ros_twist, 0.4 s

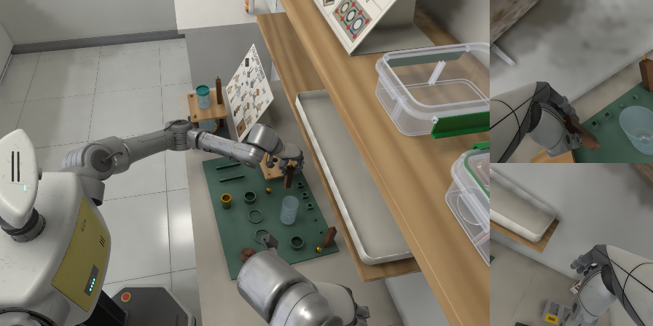R 657 -170 529, 0 0 -100, 100 0 0, 104, tips 9 -10 133, 25 112 135, 7 113 135, -11 113 131. L 690 412 203, 3 1 -100, -97 -24 -3, 17, tips 16 -33 134, 25 -67 135, 6 -66 135, -11 -46 60. Base. Camera 510 -342 1200, 1 62 -78, 100 -1 0

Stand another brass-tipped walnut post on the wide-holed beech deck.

right_twist: {linear: {x: 0.000, y: 0.001, z: 0.000}, angular: {x: 0.00, y: 0.00, z: 0.00}}
right_gripper: {position: 0.104}
right_thumb: {thumb_x: 0.000, thumb_y: 0.000, thumb_z: 0.000}
right_index: {index_x: 0.000, index_y: 0.000, index_z: 0.000}
right_middle: {middle_x: 0.000, middle_y: 0.000, middle_z: 0.000}
right_ring: {ring_x: 0.000, ring_y: 0.000, ring_z: 0.000}
left_twist: {linear: {x: -0.168, y: 0.158, z: 0.066}, angular: {x: -0.02, y: -0.01, z: -0.05}}
left_gripper: {position: 0.002}
left_thumb: {thumb_x: -0.003, thumb_y: 0.000, thumb_z: 0.000}
left_index: {index_x: 0.000, index_y: 0.000, index_z: 0.000}
left_middle: {middle_x: 0.000, middle_y: 0.000, middle_z: 0.000}
left_ring: {ring_x: 0.000, ring_y: 0.000, ring_z: 0.000}
cmd_vel: {linear: {x: 0.000, y: 0.000}, angular: {z: 0.000}}
